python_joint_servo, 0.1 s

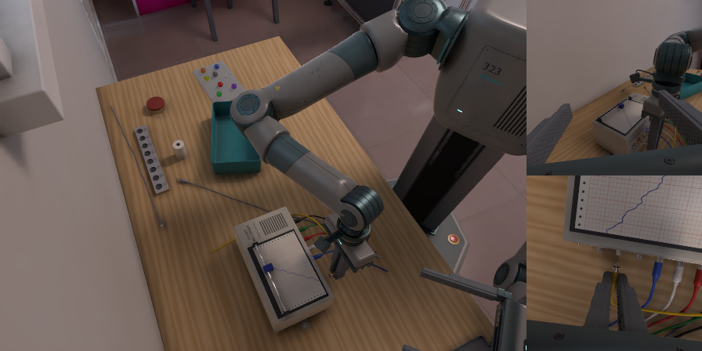R joints 67 36 -80 118 -116 90 109, 545 -127 54, 15 7 -99, -50 -85 -13, 10. L joints 34 1 6 108 79 -97 144, 616 32 287, 17 -97 -16, -98 -18 6, 128. Torso joints 693. Base. Camera 892 -102 948, -44 -32 -84, -57 82 -1
right.servo_j([1.167, 0.635, -1.390, 2.054, -2.022, 1.564, 1.907])
right.gripper.move(0.010)
left.servo_j([0.588, 0.013, 0.107, 1.882, 1.378, -1.686, 2.517])
left.gripper.move(0.128)
torso.move(0.693)
base.move(0.000, 0.000, 0.000)

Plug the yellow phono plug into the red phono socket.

right.servo_j([1.167, 0.637, -1.385, 2.047, -2.010, 1.560, 1.898])
right.gripper.move(0.001)
